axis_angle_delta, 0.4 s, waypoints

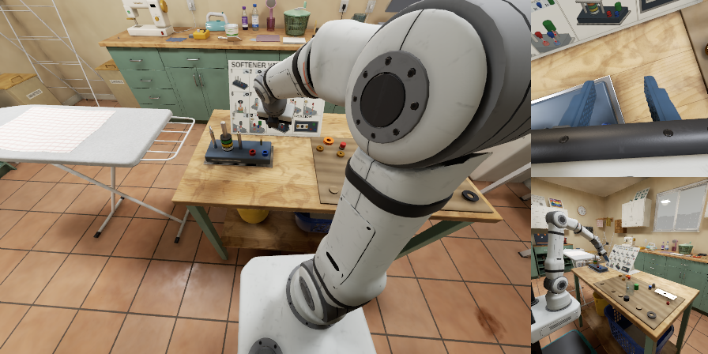R 561 72 137, 47 -17 -86, -34 -94 0, 54. Base. Camera 0 147 527, 63 -3 -77, -5 -100 0

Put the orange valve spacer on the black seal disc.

position: 3.8 -14.5 -3.9; rotation: -0.05 0.04 -1.00 9.9
